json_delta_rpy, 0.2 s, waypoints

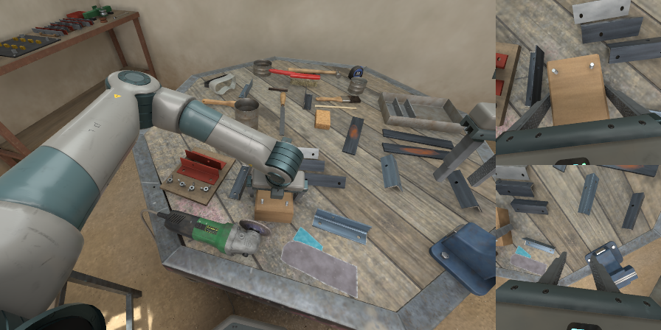R 522 -376 229, 0 0 -100, 0 -100 0, 58. L 543 14 23, 34 3 -94, 9 -100 0, 128. Base. Head 11 47. Camera 133 14 598, 67 14 -73, 20 -98 0

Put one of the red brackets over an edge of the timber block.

{"right": {"position": {"x": 0.1, "y": -0.1, "z": 0.1}}, "left": {"position": {"x": -1.2, "y": -0.2, "z": 8.1}, "rotation": {"roll": 0.1, "pitch": 0.2, "yaw": 0.0}}, "base": {"forward": -0.1, "left": 0.1, "turn_left": 0.0}, "head": {"pan": -0.1, "tilt": 0.0}}
